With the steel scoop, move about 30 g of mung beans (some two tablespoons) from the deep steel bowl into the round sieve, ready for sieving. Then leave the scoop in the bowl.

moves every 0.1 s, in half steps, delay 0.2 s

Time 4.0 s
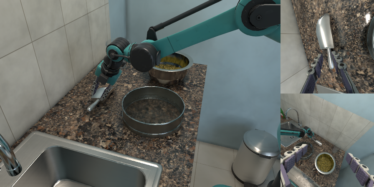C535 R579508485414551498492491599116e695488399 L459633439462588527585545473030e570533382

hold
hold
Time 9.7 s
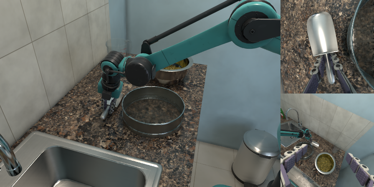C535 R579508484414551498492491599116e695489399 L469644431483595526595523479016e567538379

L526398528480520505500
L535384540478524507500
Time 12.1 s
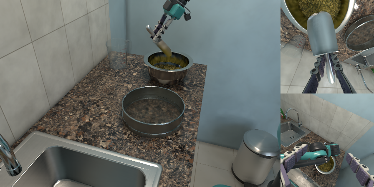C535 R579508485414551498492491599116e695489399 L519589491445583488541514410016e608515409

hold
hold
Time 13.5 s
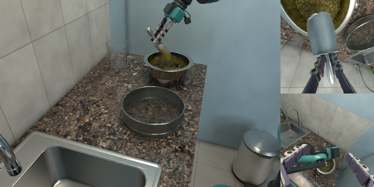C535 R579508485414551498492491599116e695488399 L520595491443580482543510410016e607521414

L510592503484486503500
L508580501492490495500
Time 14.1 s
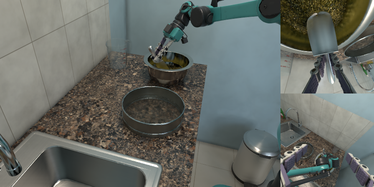C535 R579508485414551498492491599116e696489399 L521617492446578469551501414016e604540422

L527532514523500462500
L533528518522500466500
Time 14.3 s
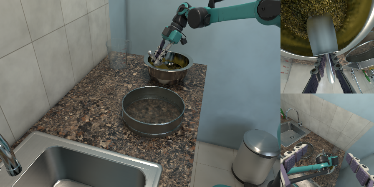C535 R579508484414551498492491599116e696489399 L522621493454585473551501414016e602539420

L535520520520500469500
L535510518520498471500
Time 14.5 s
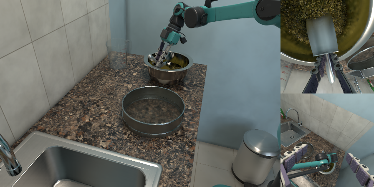C535 R579508485414551498492491599116e695488399 L524624494464591479552501414016e601539419

L527496510522494468500
L516484501524490466500
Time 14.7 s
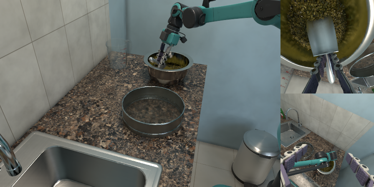C535 R579508485414551498492491599116e695489399 L527626496472595484552501414016e600539419

L505472492526484464500
L499466486528482464500
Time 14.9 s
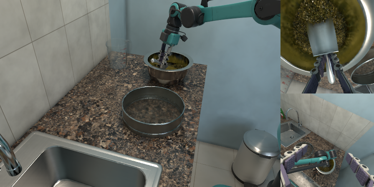C535 R579508485414551498492491599116e695489399 L530626497480597489553502416016e598537417

L495464482528478464500
L493464478528478466500
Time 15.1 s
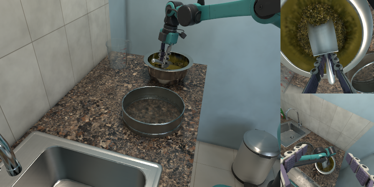C535 R579508485414551498492491599116e695489399 L530625497491599496557502418016e596535414

L494462476530478466500
L494462474530478468500
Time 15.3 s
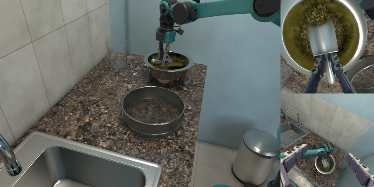C535 R579508485414551498492491599116e695489399 L529622496501600504563502422016e593533411

L496464474532478468500
L496466476530478468500
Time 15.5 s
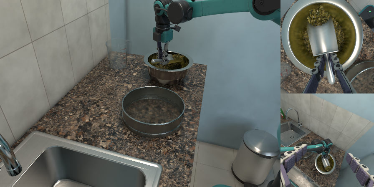C535 R579508485414551498492491599116e695489399 L529619494510599512567502426016e591530408

L498470478530480466500
L499472480528482464500
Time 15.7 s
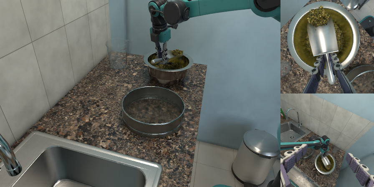C535 R579508485414551498492491599116e695488399 L528616492519595524573502432016e589527404

L503474484527484462500
L505474486527484462500
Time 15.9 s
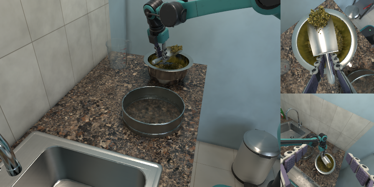C535 R579508485414551498492491599116e695488399 L528615491525592531576501435016e587526401

L507474489527484462500
L509474491526484464500
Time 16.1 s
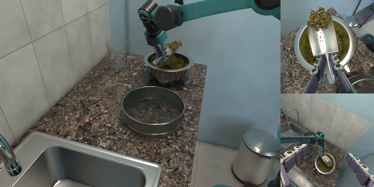C535 R579508485414551498492491599116e695488399 L528613490533586539579497439016e584527398

L510476493522488468500
L508482495516490477500
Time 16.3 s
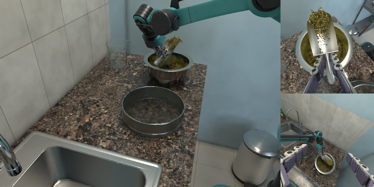C535 R579508485414551498492491599116e695488399 L529611489541577549582492443016e582527396

L506488496
L504492498
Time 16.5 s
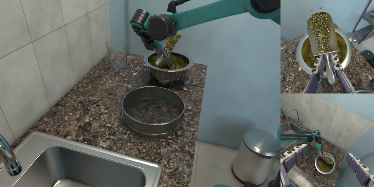C535 R579508485414551498492491599116e695488399 L530609489545572553583489445016e581528395

L502494498502500498500
hold
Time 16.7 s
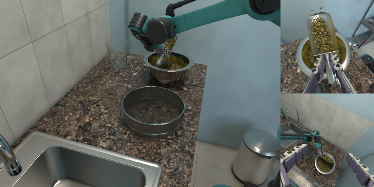C535 R579508485414551498492491599116e695488399 L530609489546569556583488446016e581528395

hold
hold
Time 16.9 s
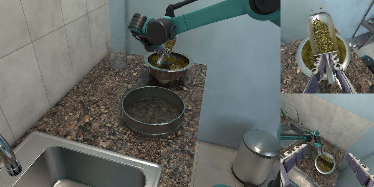C535 R579508485414551498492491599116e695488399 L530609489547568556583487446016e580528395

hold
hold
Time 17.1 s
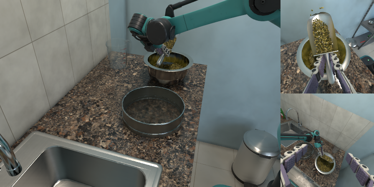C535 R579508485414551498492491599116e695488399 L530609489547568556583487446016e580528395

hold
L502496498
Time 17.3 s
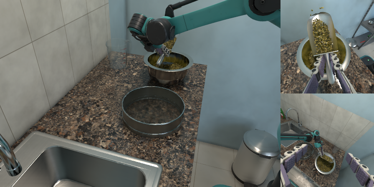C535 R579508485414551498492491599116e695488399 L530609489547568556583487446016e580528395

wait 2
L499496492496502502500
L495496484492502507500
L485494463487506511500
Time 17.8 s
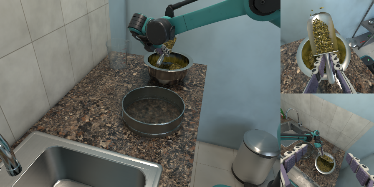C535 R579508485414551498492491599116e695488399 L530609489547568556583487446016e580528395

L476494442483508515500
L462492414479510517500
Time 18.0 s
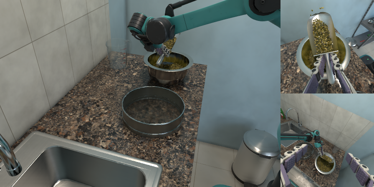C535 R579508485414551498492491599116e695488399 L529609488546571554583488446016e581527394

L451492393477512520500
L441492378477512520500
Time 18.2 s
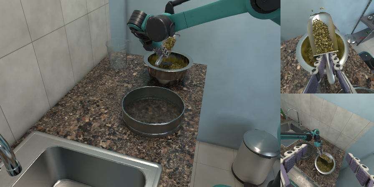C535 R579508485414551498492491599116e695488399 L527609483544575549582488444016e581525393

L439492368479512519500
L437494366481510519500
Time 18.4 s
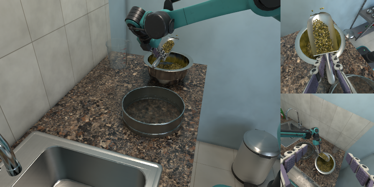C535 R579508485414551498492491599116e695488399 L523608474541581542581489442016e580523390

L436494364483510517500
L436494364483510517500
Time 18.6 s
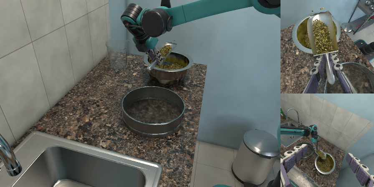C535 R579508485414551498492491599116e695488399 L517608463538585536580490440016e580521386

L436494364483510517500
L436494364483510519500
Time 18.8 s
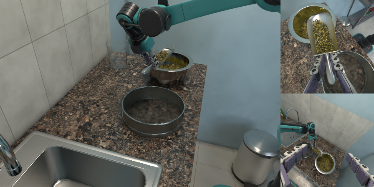C535 R579508485414551498492491599116e695488399 L512608452534589531578492438016e579519383

L439496366485510519500
L439496366483512521500
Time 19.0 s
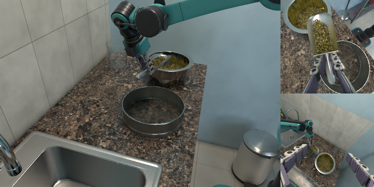C535 R579508485414551498492491599116e695488399 L507608441530592526577492437016e578517379

L439498366483512521500
L441500372480514525500
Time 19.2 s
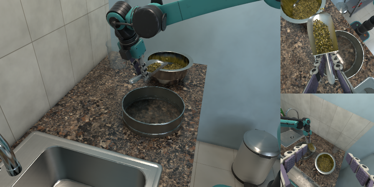C535 R579508485414551498492491599116e695488399 L501608430526594521575494435016e578516376

L446502383478514528500
L457504405476514532500
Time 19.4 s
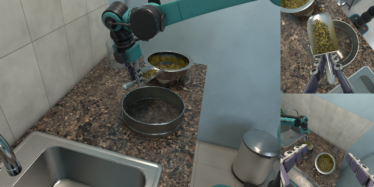C535 R579508484414551498492491599116e695488399 L496608419521597516573495432016e578514373

L471508424472512534500
L486510449470510536500
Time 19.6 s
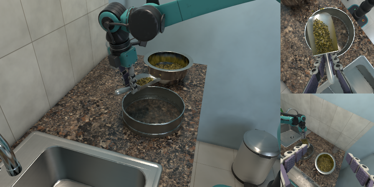C535 R579508484414551498492491599116e695488399 L492608410514599509571497430016e579512371

L500514470469506538500
L509512489467504538500
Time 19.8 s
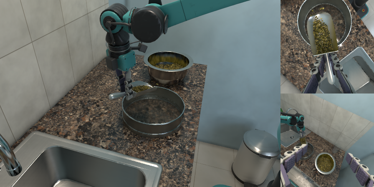C535 R579508484414551498492491599116e695488399 L489609404504600501569498427016e581509370

L518510501465502539500
L525504514465500539500
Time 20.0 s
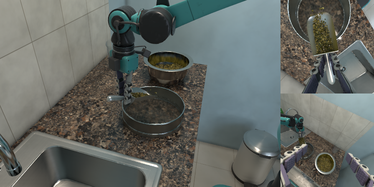C535 R579508484414551498492491599116e695488399 L489611401493599492568499427016e585506372

L530496522467500538500
L534486530466500536500
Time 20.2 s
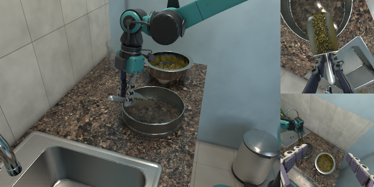C535 R579508484414551498492491599116e695488399 L491612402480596480568499426016e588505375

L538478533466500536500
L541474535466500536500
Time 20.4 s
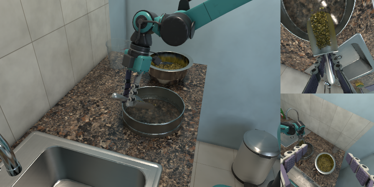C535 R579508485414551498492491599116e695488399 L492612403472592473568499426016e591503378

L543472537467500538500
L545472537467500538500
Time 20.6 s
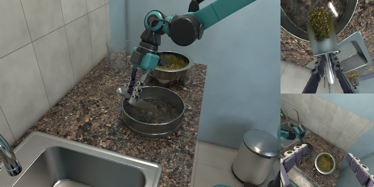C535 R579508485414551498492491599116e695488399 L496610407460583462568499427016e594503382

L547474539466500536500
L547480539466500536500
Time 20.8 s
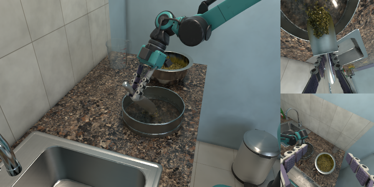C535 R579508485414551498492491599116e695488399 L499608409454577456568499427016e597503386

L547484541466500536500
L545488537470500534500
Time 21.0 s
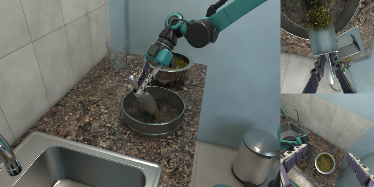C535 R579508485414551498492491599116e695488399 L503606413444564448568499426016e599505391

L540492533474498530500
L532494524480498523500
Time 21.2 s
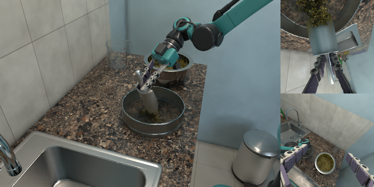C535 R579508485414551498492491599116e695488399 L507605417438553442568499426016e600508397

L521496517485498515500
L513496507493500509500
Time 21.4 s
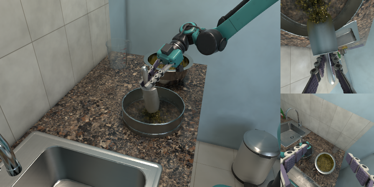C535 R579508485414551498492491599116e695488399 L510605419434544439568500427016e600512401

hold
hold
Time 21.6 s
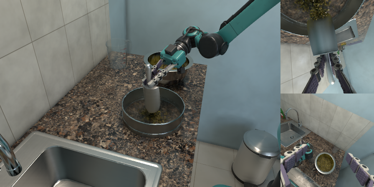C535 R579508485414551498492491599116e695488399 L511605420433540437568499427016e600514403

hold
hold
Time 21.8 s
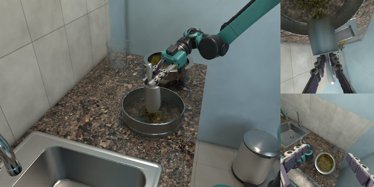C535 R579508485414551498492491599116e695488399 L511605421433539437568500427016e601514403

hold
hold
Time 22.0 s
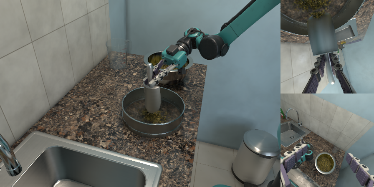C535 R579508485414551498492491599116e695488399 L511605420433539437568500427016e601514403

hold
hold
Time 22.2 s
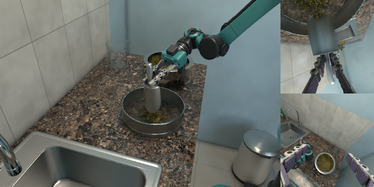C535 R579508485414551498492491599116e695488399 L511605421433539437568500427016e601514403

hold
L502486500502500498500
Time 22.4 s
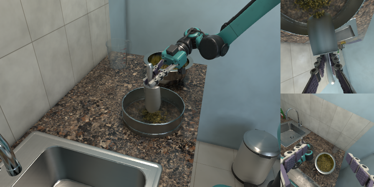C535 R579508485414551498492491599116e695488399 L511605421433539437568500427016e601514403

L502470506504500496500
L505446518511502489500
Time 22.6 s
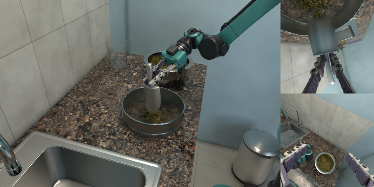C535 R579508485414551498492491599116e695488399 L511605421433539437568500427016e601513403

L508428532517504485500
L514418555523506478500
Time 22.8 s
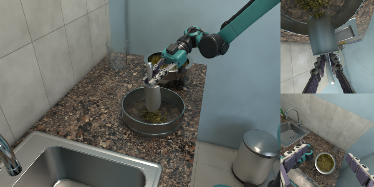C535 R579508485414551498492491599116e695488399 L511602422434542438568499427016e602511401

L517416577524506476500
L521428601526506476500
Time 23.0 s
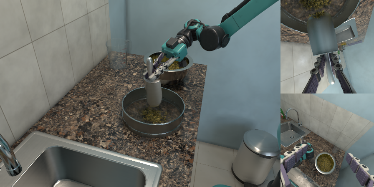C535 R579508485414551498492491599116e695488399 L512597424435548441567500426016e605505397

L524444615526506476500
L527464624525506478500
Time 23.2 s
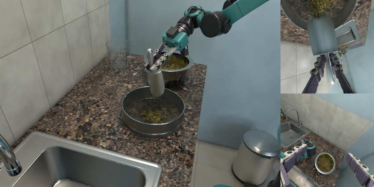C535 R579508485414551498492491599116e695488399 L513590431438557446566500425016e608502396

L527480630525506478500
L527498632525506478500
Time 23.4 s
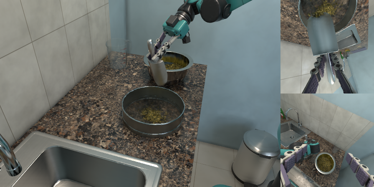C535 R579508485414551498492491599116e695488399 L515586441442565451565501424016e609502396

L527510632525506478500
L527524630527506478500
